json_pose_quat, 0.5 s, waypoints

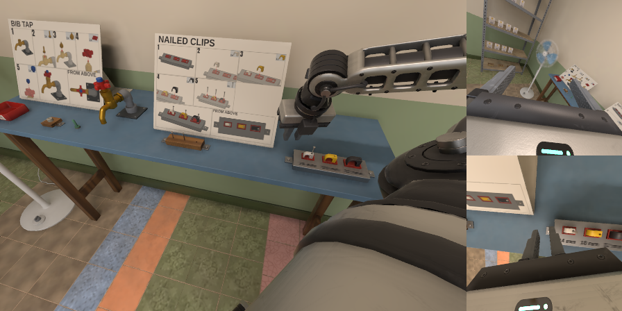R 324 -444 94, 30 -21 -93, -60 -80 -1, 20. L 326 499 424, 99 9 -7, 10 -97 23, 110. Head -40 44. Camera 103 -53 431, 55 -46 -70, -64 -77 0
{"right": {"position": [0.324, -0.444, 0.094], "rotation": [0.056, 0.932, -0.310, 0.178], "gripper": 0.020}, "left": {"position": [0.326, 0.499, 0.424], "rotation": [0.051, 0.722, 0.118, 0.680], "gripper": 0.110}, "head": [-0.698, 0.775]}

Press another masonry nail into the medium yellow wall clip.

{"right": {"position": [0.472, -0.325, 0.088], "rotation": [0.041, 0.961, -0.192, 0.197]}}
